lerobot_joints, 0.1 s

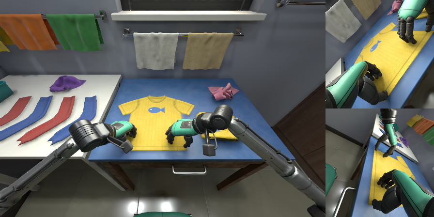R joints 34 40 -36 122 60 -74 -19, 420 -66 767, -1 0 -100, 36 93 0, 43, tips 15 17 124, 21 76 125, 4 76 125, -12 77 122, -28 79 109. L joints 19 47 -28 135 29 -76 30, 431 142 766, 0 0 -100, -94 34 0, 43, tips 15 -18 124, 21 -76 125, 4 -76 125, -12 -77 122, -28 -79 109. Torso joints 173. Base. Head 0 33. Camera 183 0 1216, 70 0 -71, 0 -100 0
{"right_j1.pos": 33.7, "right_j2.pos": 40.4, "right_j3.pos": -35.9, "right_j4.pos": 122.3, "right_j5.pos": 60.1, "right_j6.pos": -74.2, "right_j7.pos": -18.5, "right_grip.pos": 45, "right_thumb_x.pos": 14.6, "right_thumb_y.pos": 17.4, "right_thumb_z.pos": 124.1, "right_index_x.pos": 21.0, "right_index_y.pos": 75.9, "right_index_z.pos": 125.4, "right_middle_x.pos": 4.0, "right_middle_y.pos": 75.9, "right_middle_z.pos": 125.1, "right_ring_x.pos": -12.4, "right_ring_y.pos": 76.9, "right_ring_z.pos": 121.8, "right_little_x.pos": -27.7, "right_little_y.pos": 79.0, "right_little_z.pos": 109.0, "left_j1.pos": 19.4, "left_j2.pos": 47.0, "left_j3.pos": -27.6, "left_j4.pos": 134.8, "left_j5.pos": 28.7, "left_j6.pos": -76.4, "left_j7.pos": 30.2, "left_grip.pos": 45, "left_thumb_x.pos": 15.3, "left_thumb_y.pos": -17.7, "left_thumb_z.pos": 124.2, "left_index_x.pos": 20.9, "left_index_y.pos": -75.9, "left_index_z.pos": 125.4, "left_middle_x.pos": 4.1, "left_middle_y.pos": -76.1, "left_middle_z.pos": 125.1, "left_ring_x.pos": -12.4, "left_ring_y.pos": -76.8, "left_ring_z.pos": 121.7, "left_little_x.pos": -27.6, "left_little_y.pos": -79.1, "left_little_z.pos": 109.1, "t1.pos": 172.6, "forward.pos": 0.0, "left.pos": 0.0, "turn_left.pos": 0.0, "pan.pos": -0.1, "tilt.pos": 33.1}

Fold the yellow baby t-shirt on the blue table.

{"right_j1.pos": 33.3, "right_j2.pos": 40.4, "right_j3.pos": -36.0, "right_j4.pos": 122.1, "right_j5.pos": 59.8, "right_j6.pos": -73.8, "right_j7.pos": -18.8, "right_grip.pos": 45, "right_thumb_x.pos": 14.8, "right_thumb_y.pos": 18.1, "right_thumb_z.pos": 124.3, "right_index_x.pos": 21.0, "right_index_y.pos": 75.5, "right_index_z.pos": 125.4, "right_middle_x.pos": 4.1, "right_middle_y.pos": 76.1, "right_middle_z.pos": 125.2, "right_ring_x.pos": -12.5, "right_ring_y.pos": 76.5, "right_ring_z.pos": 121.7, "right_little_x.pos": -27.6, "right_little_y.pos": 78.8, "right_little_z.pos": 109.0, "left_j1.pos": 19.1, "left_j2.pos": 46.9, "left_j3.pos": -27.9, "left_j4.pos": 134.4, "left_j5.pos": 28.4, "left_j6.pos": -76.0, "left_j7.pos": 30.1, "left_grip.pos": 45, "left_thumb_x.pos": 15.4, "left_thumb_y.pos": -18.1, "left_thumb_z.pos": 124.3, "left_index_x.pos": 20.9, "left_index_y.pos": -75.5, "left_index_z.pos": 125.4, "left_middle_x.pos": 4.1, "left_middle_y.pos": -76.3, "left_middle_z.pos": 125.1, "left_ring_x.pos": -12.4, "left_ring_y.pos": -76.7, "left_ring_z.pos": 121.7, "left_little_x.pos": -27.6, "left_little_y.pos": -79.0, "left_little_z.pos": 109.1, "t1.pos": 172.5, "forward.pos": 0.0, "left.pos": 0.0, "turn_left.pos": 0.0, "pan.pos": -0.1, "tilt.pos": 33.1}
